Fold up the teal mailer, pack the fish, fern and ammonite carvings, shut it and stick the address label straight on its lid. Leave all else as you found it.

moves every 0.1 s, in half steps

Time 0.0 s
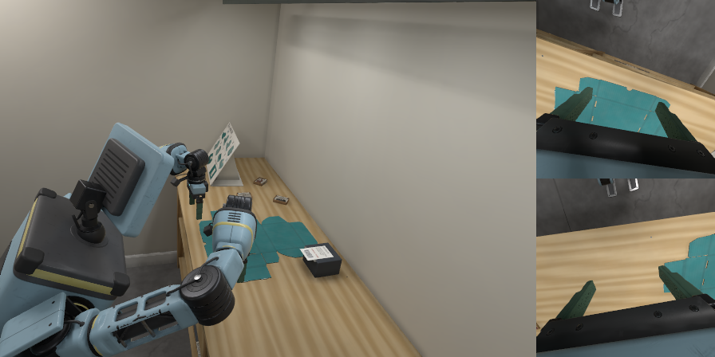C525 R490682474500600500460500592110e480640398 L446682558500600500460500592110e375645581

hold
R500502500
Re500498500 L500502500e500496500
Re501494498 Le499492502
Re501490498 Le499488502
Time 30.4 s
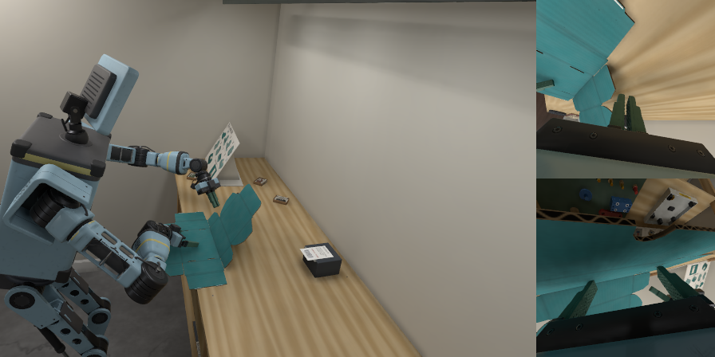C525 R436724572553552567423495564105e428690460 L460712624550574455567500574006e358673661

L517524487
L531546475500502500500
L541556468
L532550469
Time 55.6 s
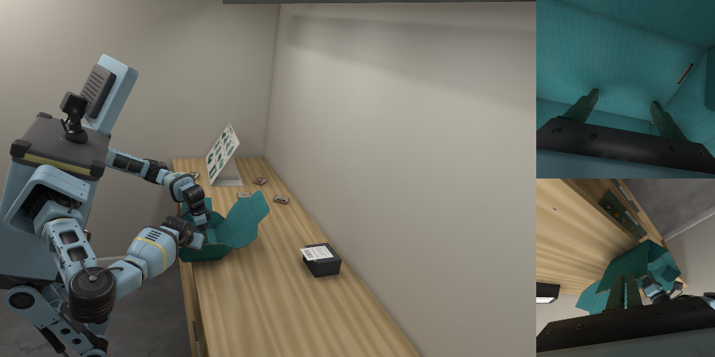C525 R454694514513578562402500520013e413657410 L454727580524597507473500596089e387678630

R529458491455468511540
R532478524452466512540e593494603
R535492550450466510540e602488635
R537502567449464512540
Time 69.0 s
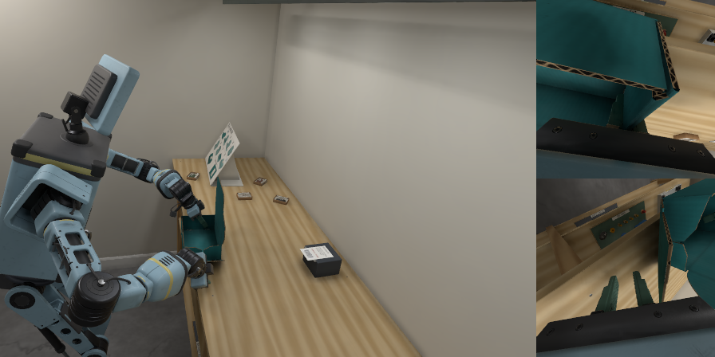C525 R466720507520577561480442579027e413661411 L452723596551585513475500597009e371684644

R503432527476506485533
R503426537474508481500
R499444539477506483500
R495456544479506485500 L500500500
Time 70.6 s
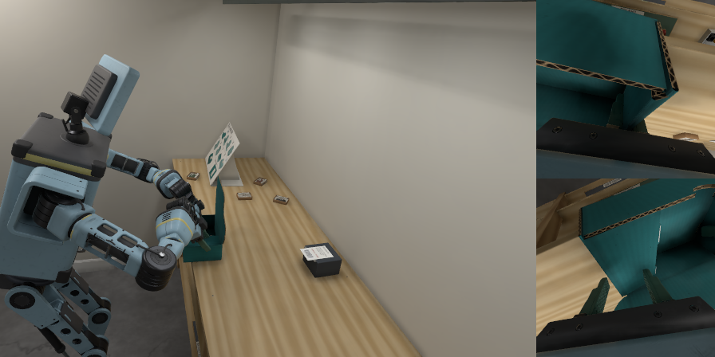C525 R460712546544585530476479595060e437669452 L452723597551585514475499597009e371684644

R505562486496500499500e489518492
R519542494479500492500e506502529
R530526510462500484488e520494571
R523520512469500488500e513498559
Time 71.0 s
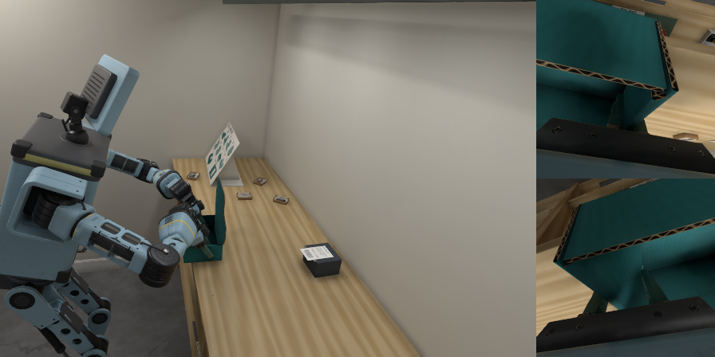C525 R464720546550585515475497597048e438671458 L452723596551585514475500597009e371684644

R512518501488502493490
R503514492
R502508491500500500488
R502500491
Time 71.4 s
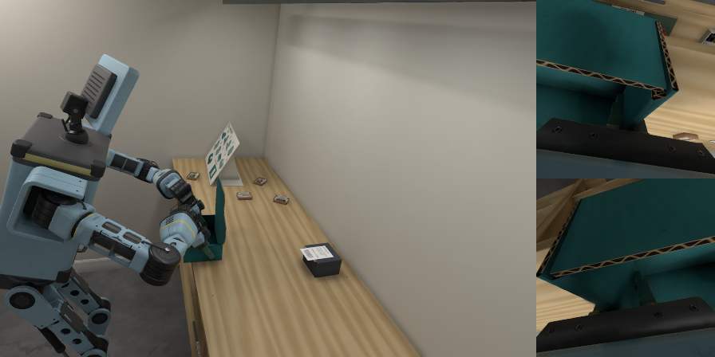C525 R465723545551585513475500597031e438672460 L452723596551585514475499597009e371684644

R502496491500500500490
R504496488500500500490
R505498486498500499490
R503500490496502499490
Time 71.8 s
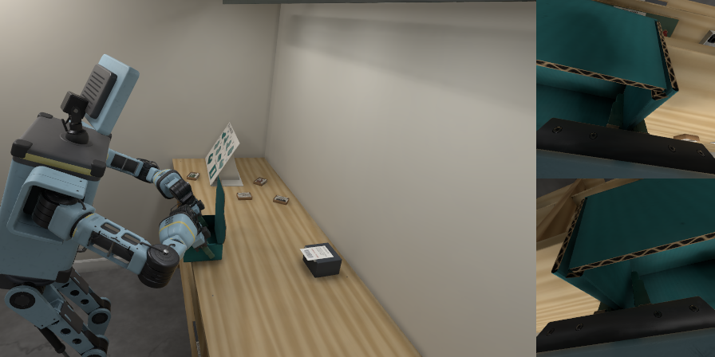C525 R465722543551585515475498597019e437671457 L452723596551585513475501597009e371684644

R502500494496502499490
R501500498496500499491
R501500498497500500493
R500500500497500500495
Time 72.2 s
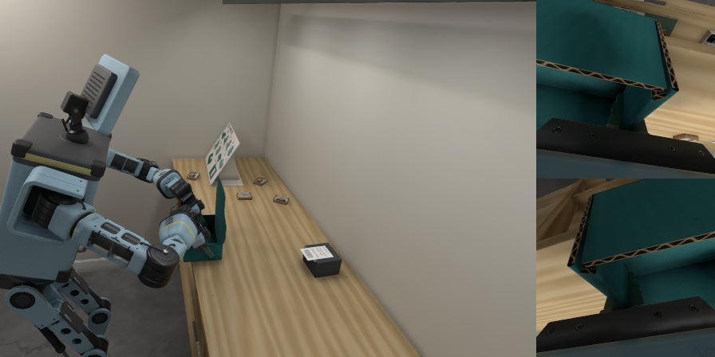C525 R466722542551585514475499597009e437671457 L452723597551585513475500597009e371684644

R500500500498502499495
hold
hold
hold
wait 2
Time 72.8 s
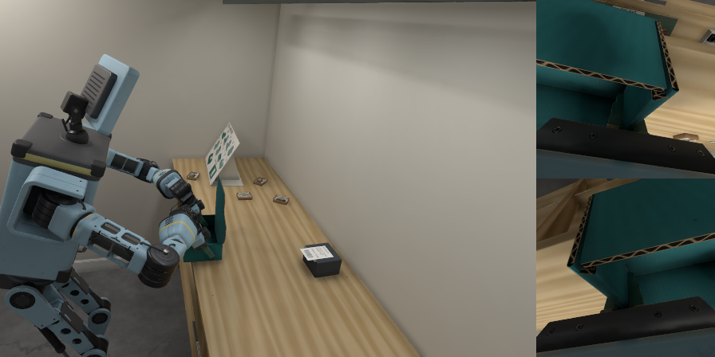C525 R466722542552585513475500597009e438671457 L452723597551585513475500597009e371684644

R502504501500500500509 L504504498500500500509
R502510501 L508508496
R499512502 L505512496
R496516502 L502516497
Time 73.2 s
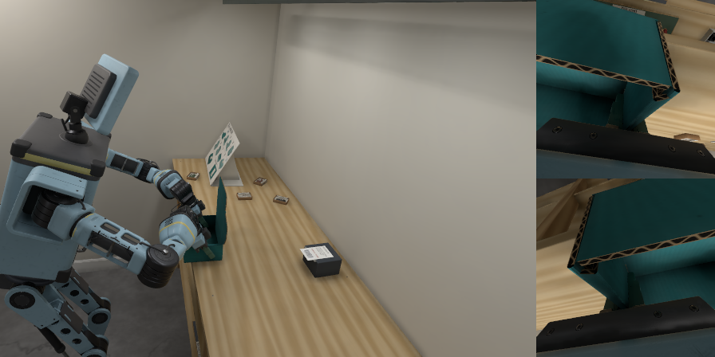C525 R466723542552584513475500597010e437671457 L453723596552585513475500597009e371684644

R496524502 L502524497
R496528502 L501530496
R498532503 L501534496
R499536502 L502538497
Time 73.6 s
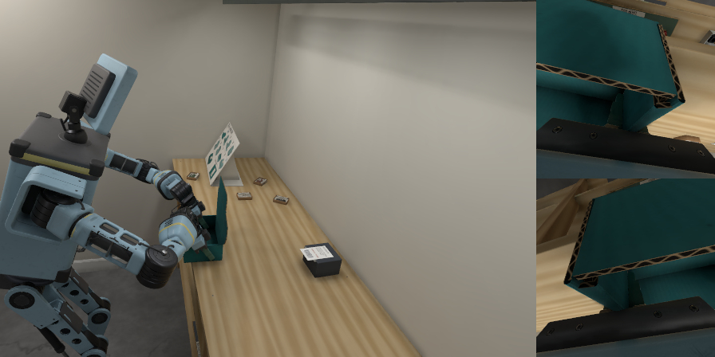C525 R466724542551585513475500597010e437672458 L453724596551585513475500597010e371685643

R499536502500500500500 L502540497
R500536503 L502538497
R500536503 L502538497
R500536503501500496510 L504538498501502496510
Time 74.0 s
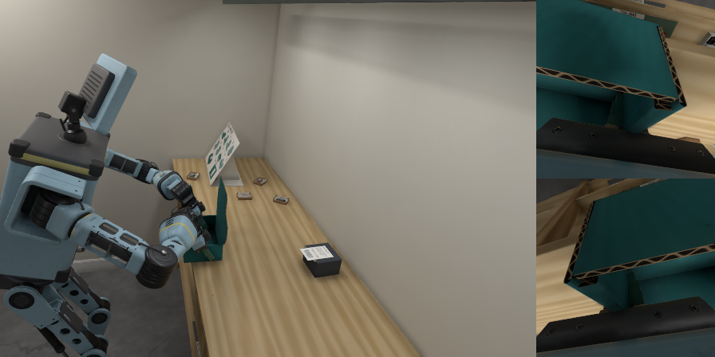C525 R465725542550586513476500597010e437673458 L453725596550586513475500597010e372685643

R502534501498500493504 L503536500505502496504
R503534500493500492514 L503534502510500497510
R504534495487500491500e503506517 L502534507517500497500
R505532494483500490517 L503534510520500497519
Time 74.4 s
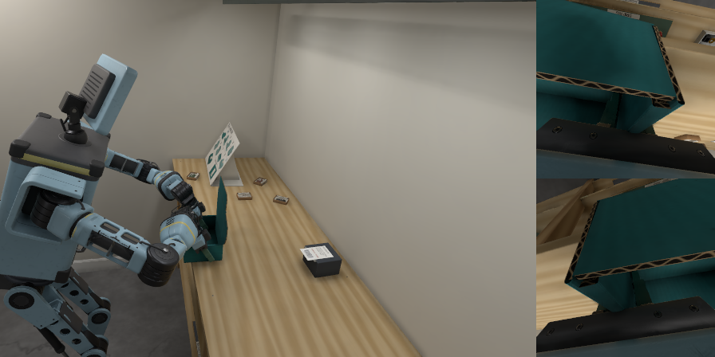C525 R465725542550586509475504597024e438672459 L452725597548586516476496597024e373685642

R506532492481502489500 L502534511523498499500
R506534492479502487500 L502536511524498498500
R506534492482502487500 L503536510520498497500
R505534494487502488500 L502536507517498497500
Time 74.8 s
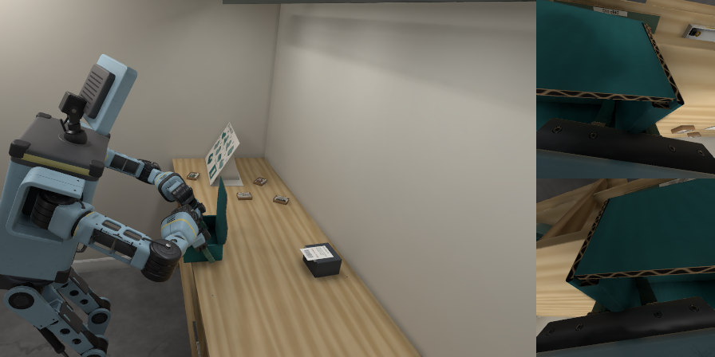C525 R466725540552585499474517595034e439671463 L452725598545585526477483596033e375684641

hold
R503530500497502490503 L503532502506498492503e495506496
R501508508514504495500 L506510495490496490500
R498486516530504500500 L508488486475496487500
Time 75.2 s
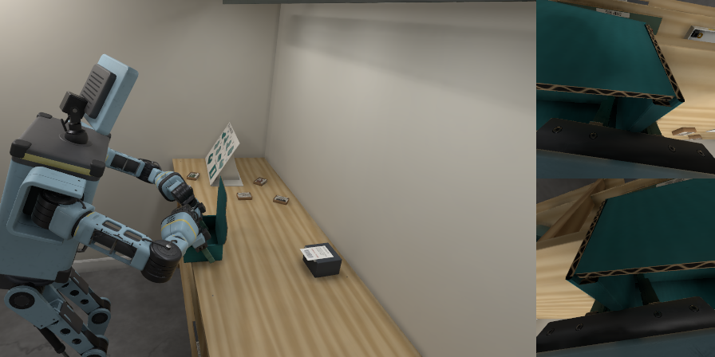C525 R465724541550586504475510596037e439671462 L452725597546586521476489597036e375683641

R501482513524502498500 L507482490481498486500
hold
R500498500
L500504500
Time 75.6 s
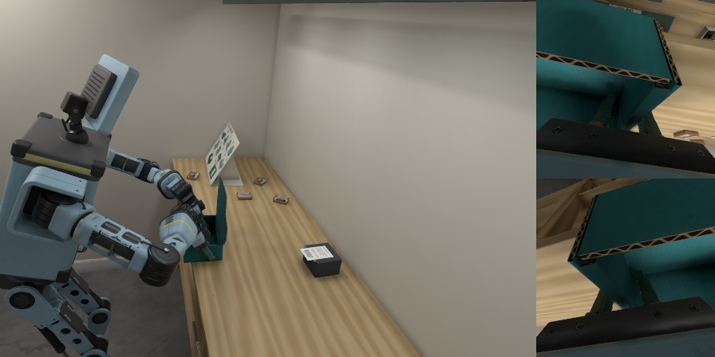C525 R466722542552585510475504597037e438671459 L453722597551585516476496597036e373684643

hold
hold
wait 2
R500506500 L500506500
R500508500 L500508500
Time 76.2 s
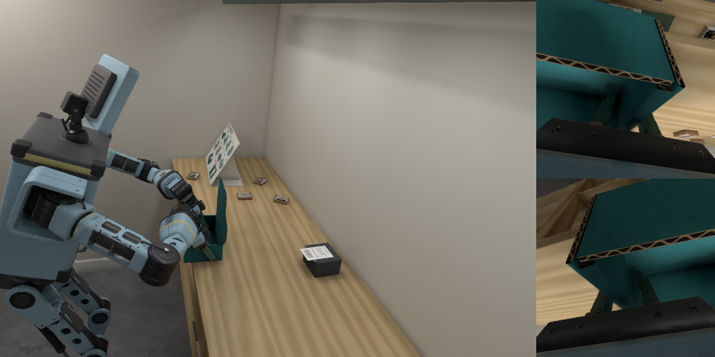C525 R466722542552585510475504597037e438671459 L453723597551585516475496597036e373684643

hold
hold
hold
R498504499500500500470 L498504499497500500471
hold
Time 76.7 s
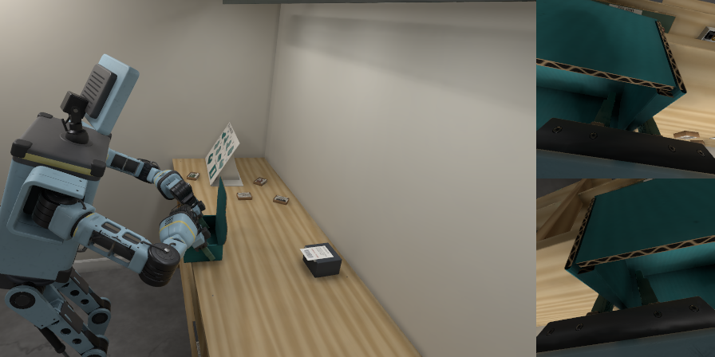C525 R466723542552585510475504597027e438671459 L453723596551585516475497597027e372684643

L500502500500500500500
hold
R499502502 L500502500
hold
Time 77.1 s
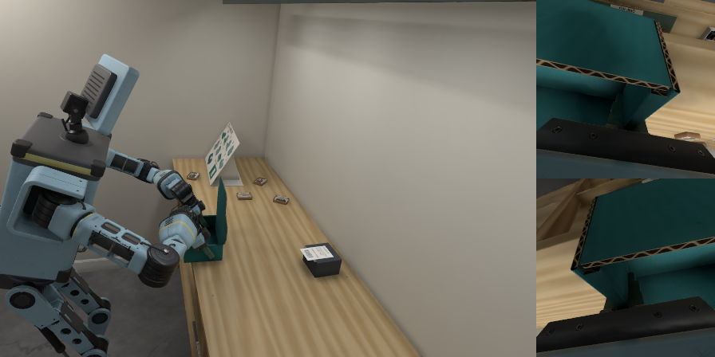C525 R466723542552585512475502597010e437671458 L453723596551585515476498597009e372684643

L499502502502498501497
hold
R504502498 L503502500504498501500
R514500495497500500500 L509500494
R524500491497498500500 L518500489504496501500
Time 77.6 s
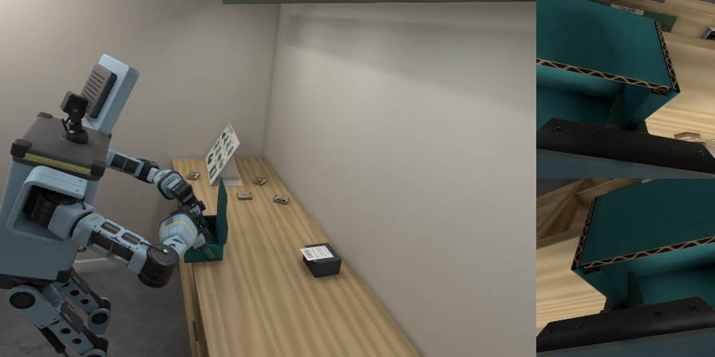C525 R467723542552585512474502597010e437671457 L454723596551585515476498597009e373684643

R538500486496496499500 L527500483504494501500
R545500483496496499500 L531500481504492501500
R546500482496496499500e505482489 L534500480503492500500
R542500484496496499500 L531502481503492500500
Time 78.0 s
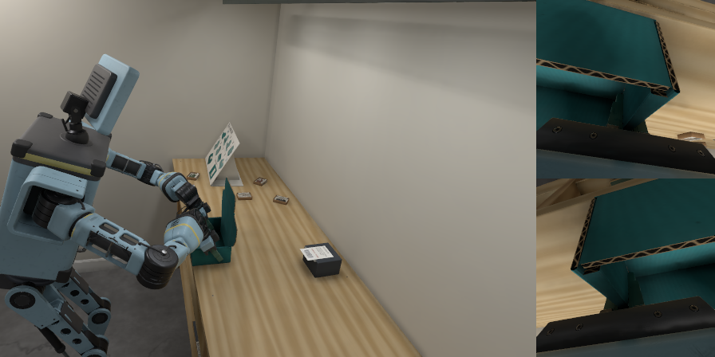C525 R474722539551585514471502596010e438669454 L459723593550585517472498596009e378684637

R532502486496498499500 L523502485
R519502491496500499521 L514502491504496501521
R508502496496500499500 L507502498
hold
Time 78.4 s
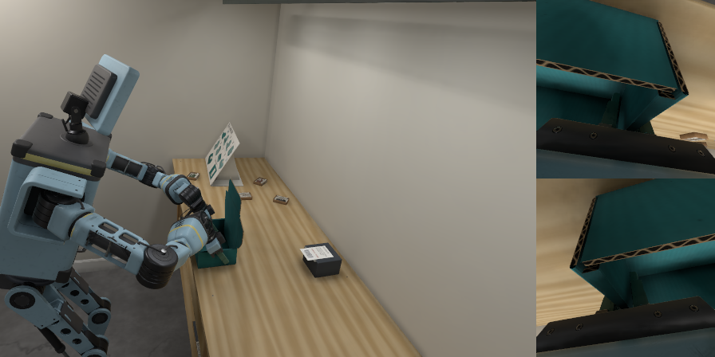C525 R480723537551585515468502595025e438668452 L464723590550585519469497595029e381684633

R500502500
R498480499 L498482499
R496438499 L496440499e513472509
R492408491500502500540 L493410492500502500540e521458508
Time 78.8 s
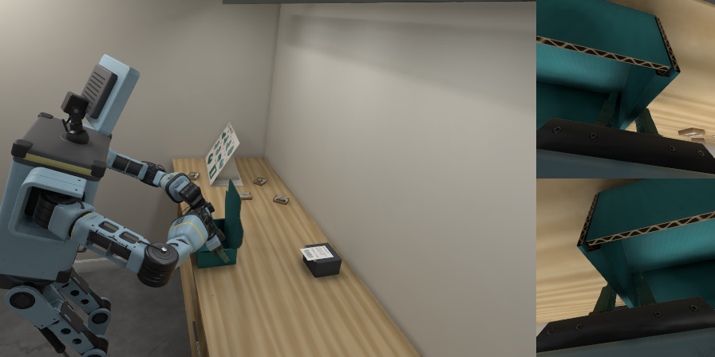C525 R480717537551585514469504595030e439665452 L464718590550585520469497595030e383682633

R487410478500502503540 L494410481500502503540e527460497
R482434454501506506540 L496434458498510509540e531470478
R476462428501512508533 L500456428497520515540e536474462
R471480407499516512500 L503474408494528518538e541476448
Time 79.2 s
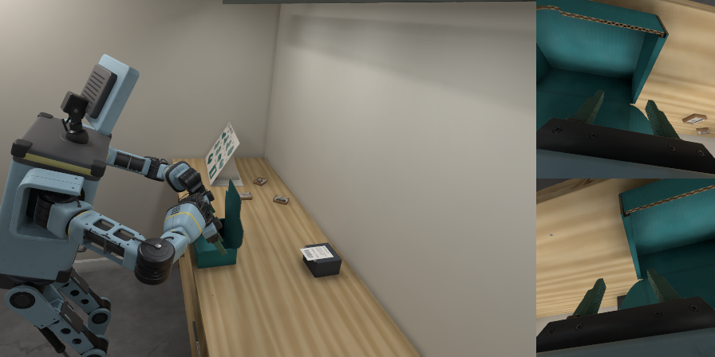C525 R476702527549586512473502596080e438658444 L463703581546587515476496597080e389674629

R469492398499518514500 L504486396495532521500
R468496395501518513500 L505492392495532521500
R465496392501516513500 L504490389493532520500
R465498392501516513500e444474414 L502494410495526516500
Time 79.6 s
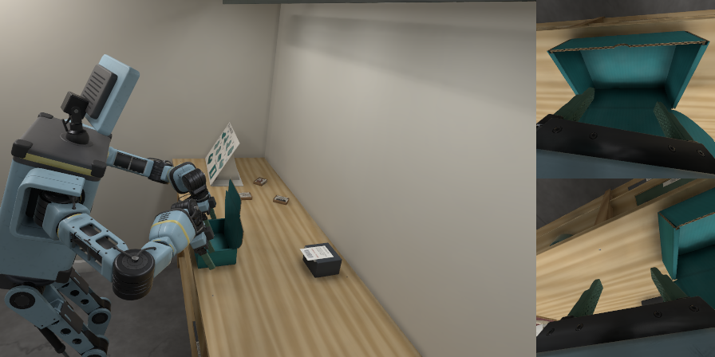C525 R470701508543590507484500599085e429655426 L464700561536593503497498600104e397670614

R467496394501518513500 L500496456497514508500
R467496394499518514500
R464496394499516514500
R464494394501516513500
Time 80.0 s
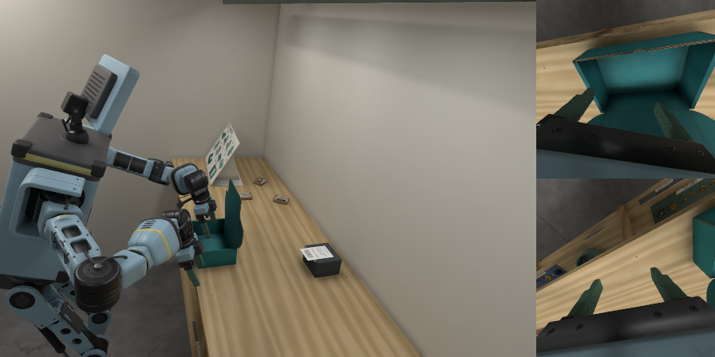C525 R462699482533594502498499600085e414649409 L464700553531595498506500600104e399669610

R465496392501518513500
R465496392498518513500
R467496394498516513500 L500500500
R465496395501516513500
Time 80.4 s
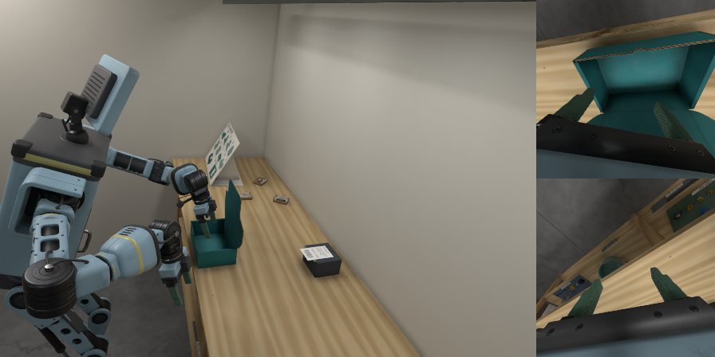C525 R454699459524597498511499599085e396642397 L464700553531595498506500600104e399669610

R465494392501518513500
R472494413500514510500
R485498457500508507500
hold
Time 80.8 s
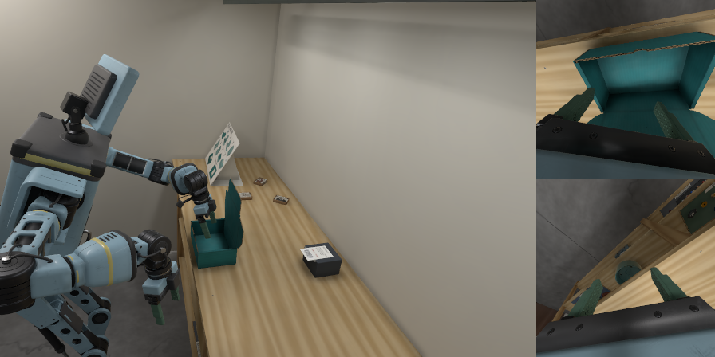C525 R448698442517598497520499598085e381635392 L464699552531595498506500600104e399669610

L502502501
R502500501
hold
hold
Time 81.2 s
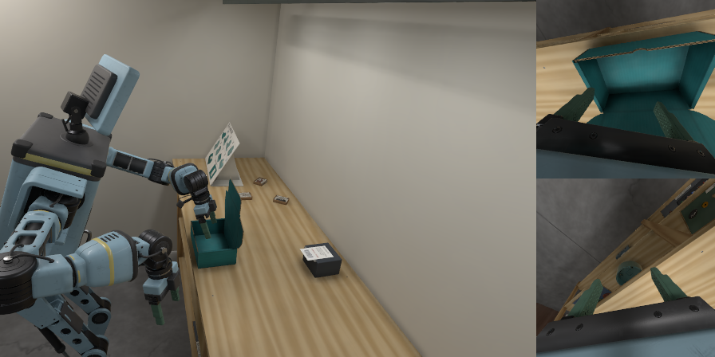C525 R448698442516599497521500598085e382636392 L464700553531595498506500600104e399669610

R501496498 L500498500
L501496498
hold
R500500500
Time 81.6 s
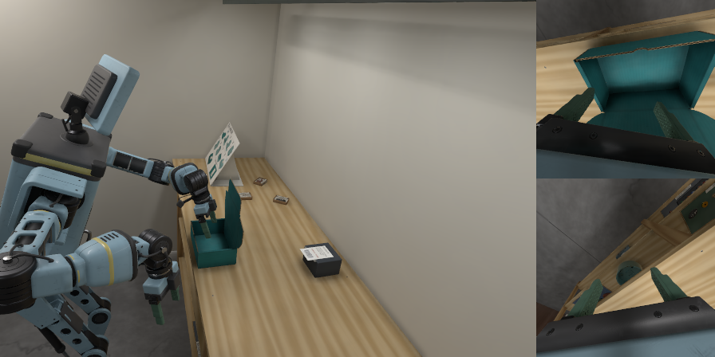C525 R448697442517599496521500598085e382636392 L464699552531595498506500600104e399668610

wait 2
B500501501
B500504505
B501508510
B501513514
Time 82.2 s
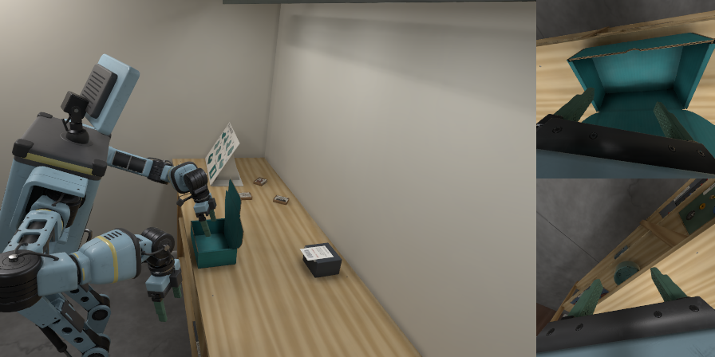C525 R450697446517599497519500598085e383636394 L463699557531595499504500600104e397668612

B502518519
B502522523
B502525528
B501528531
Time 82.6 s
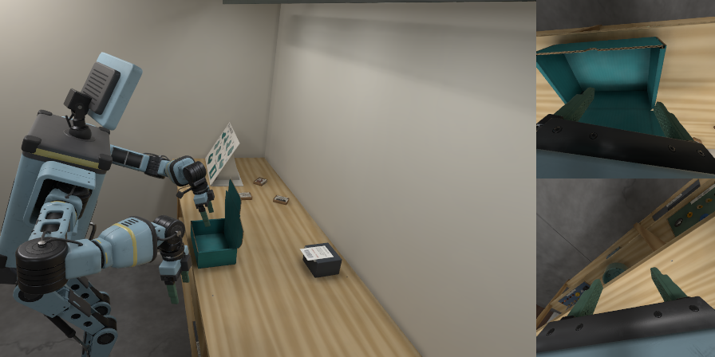C525 R453697465517599498511500599085e390636407 L458699576531595501497500600104e390668625

B502531534
B502533537
B502535539
B502537541
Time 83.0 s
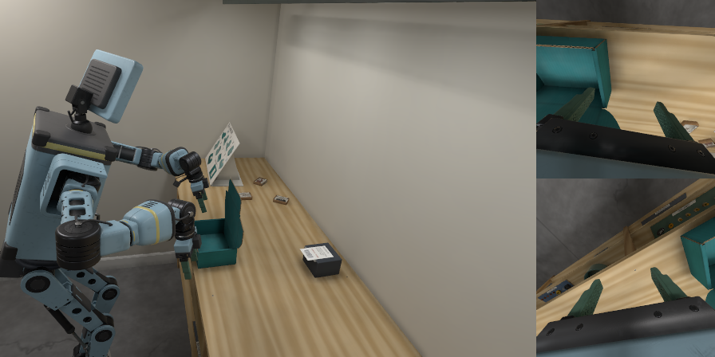C525 R456697493517599500500500600085e399636428 L448699604531595504486500599104e375669644

B502538542
B502538543
B502538543
R500500500 B502538542
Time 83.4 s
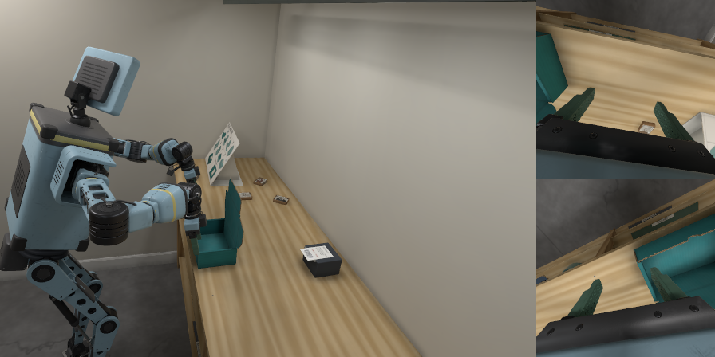C525 R454697525517599502487500599085e407636453 L433699634530595508473500596104e355669665

B502538541
B503536539
B503534537
B502531535
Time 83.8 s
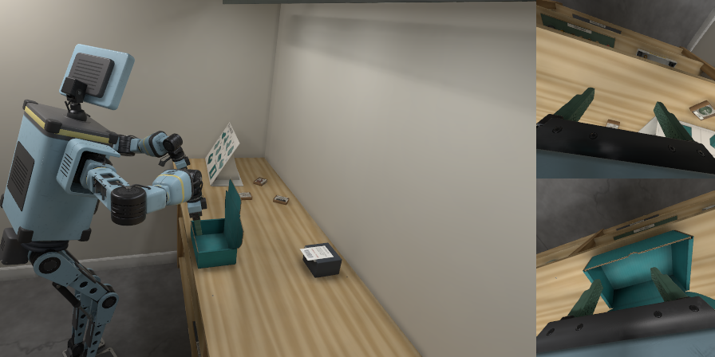C525 R450697554516599504476500597085e411636477 L416699660529595511462501593104e335669682

B501528532
B501525528
B502522524
L500500500 B502518520
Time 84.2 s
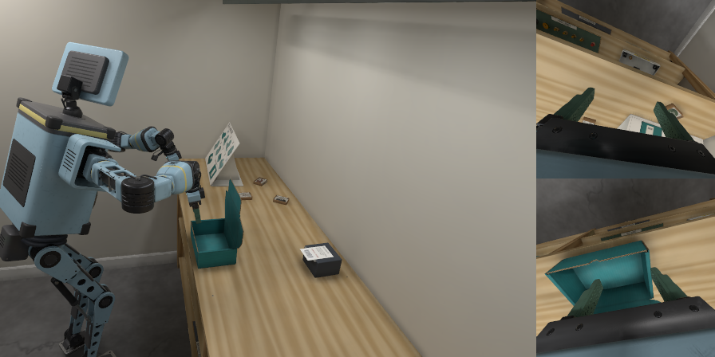C525 R445697571516599505469500595085e412636495 L403699675528595513456501590104e319669692

B501514516
B501510511
B501505506
B503502505
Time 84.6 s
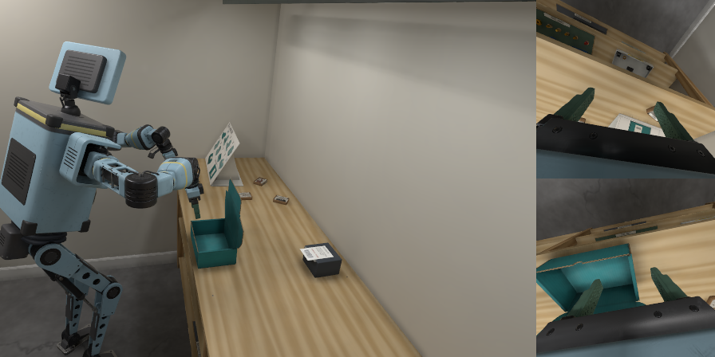C525 R442697580516599506466500594085e413636503 L397699682528595514452501588104e312669696

B511502513
B524504528
B537506545
B548508558
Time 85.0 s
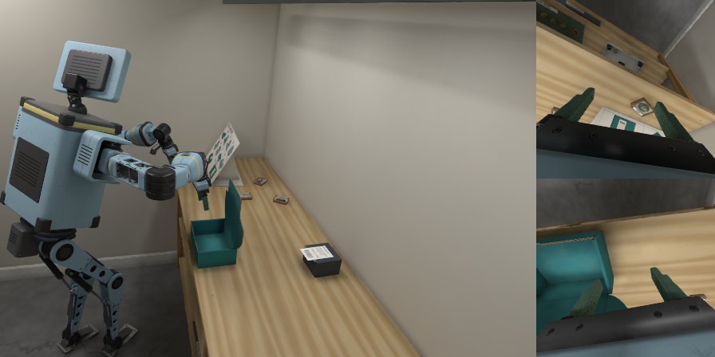C525 R447697598516598507458500591085e424636520 L394699696526595517446500584104e308669705

B555510566
B559512570
B558512570
B554511566
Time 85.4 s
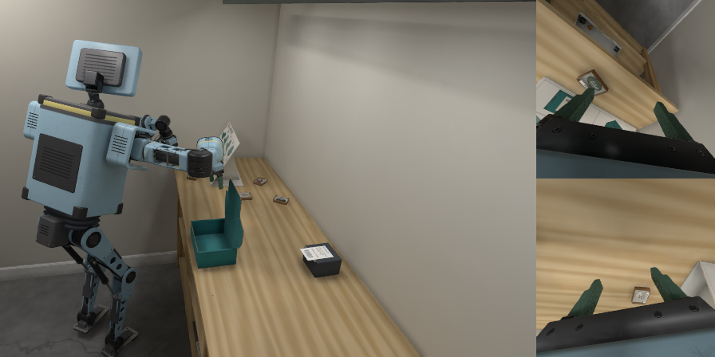C525 R455697659513599510439500579085e447636569 L380699742522595522428500569104e296669727

B548509558
B538507546
B526504532
B513502516
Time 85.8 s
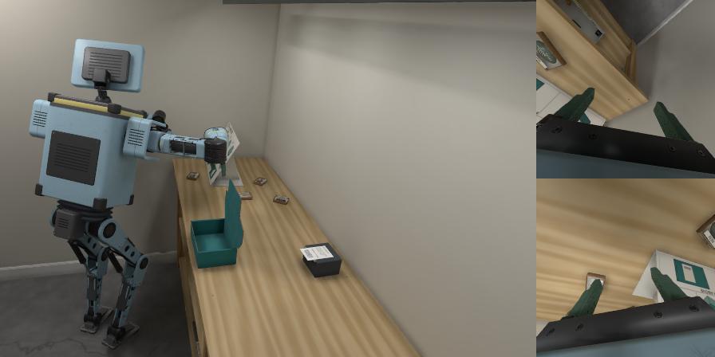C525 R452697691512599511430500571085e457636607 L369700764519595524420501560104e285669741

hold
hold
hold
hold
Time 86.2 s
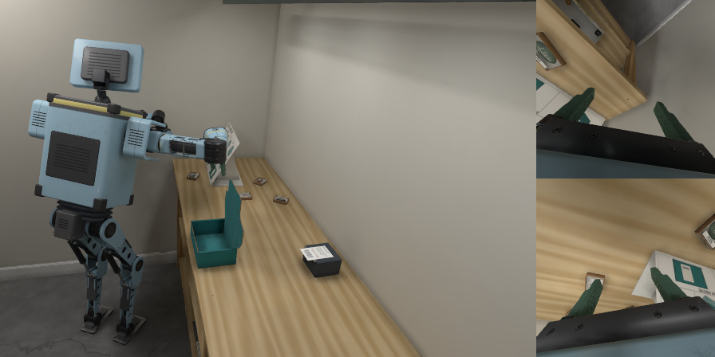C525 R452697691512599512429500571085e457636608 L368699764519595525420500560104e284669741

hold
hold
hold
hold
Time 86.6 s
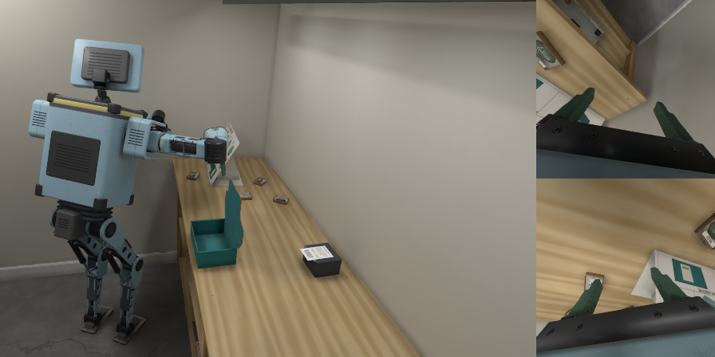C525 R452697691512599512429500571085e457636608 L368699765519595525420500560104e284669742

hold
R543514510510492493500
R587528519521482485500
R607534520525478481500
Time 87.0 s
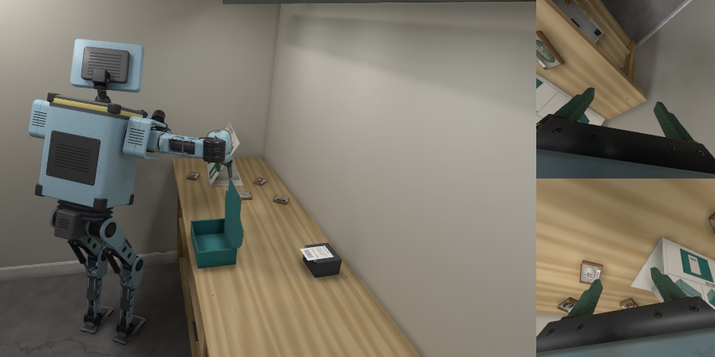C525 R463701694517596522424498565085e456634606 L368699765519595525420500560104e284669742

R609534522527478479500
R607532526527478479500
R605530528525478479500
R598528535525480481500
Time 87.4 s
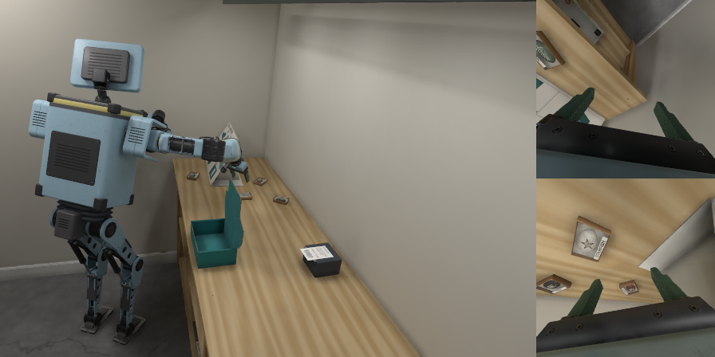C525 R483707699524588541415498553085e455634604 L368699765519595525420500560104e284669742

R592526545523482483500
R581524559515488489500
R572520570
R564518584
